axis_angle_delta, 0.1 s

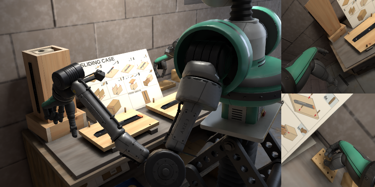R 570 -443 934, 0 0 -100, 100 5 0, 13, tips 15 33 124, 24 60 125, 6 61 125, -10 40 66, -21 39 60. L 397 401 1041, 0 0 -100, -97 26 0, 96, tips 15 12 123, 24 -105 124, 7 -106 126, -10 -40 66, -21 -39 59. Base. Camera -230 867 1454, 54 -75 -38, -82 -58 -3

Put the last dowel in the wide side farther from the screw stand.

right position: 2.0 -1.6 -1.9; rotation: -0.79 -0.42 -0.45 0.5; gripper: 1.3; thumb: 0.0 0.0 0.1; index: 0.0 0.1 0.0; middle: 0.0 0.0 0.0; ring: 0.0 0.0 0.0; little: 0.0 0.0 0.0
left position: 0.0 0.0 0.0; thumb: 0.0 0.0 0.0; index: -0.1 -0.1 0.0; middle: 0.0 0.0 0.0; little: 0.0 0.0 0.0
base: 0.0 0.0 0.0
